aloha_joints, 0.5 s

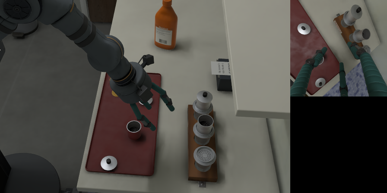R joints 48 -58 41 105 2 8 82, 662 -18 136, 44 9 -90, 87 19 44, 79. Torso joints 815. Camera 673 -662 979, -5 64 -76, 100 7 0
[0.829, -1.018, 0.720, 1.839, 0.042, 0.140, 1.434, 0.61, 0.815]

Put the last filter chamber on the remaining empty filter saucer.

[1.399, -1.636, 0.870, 1.710, 0.463, 0.170, 0.886, 0.61, 0.815]
